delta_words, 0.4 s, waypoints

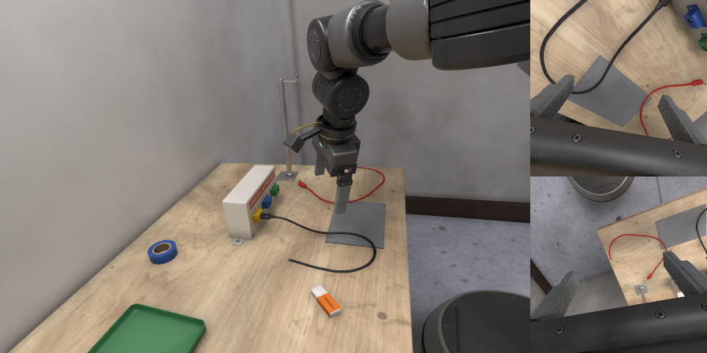R 330 77 809, 0 100 0, -44 0 -90, 110. L 93 309 582, -7 97 24, -16 -24 96, 110. Camera 435, -5 42 91, 99 12 0

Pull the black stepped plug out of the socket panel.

R right 0 L left 38 up 28 away 14 tipnear 10 cw 23 tipleft 12
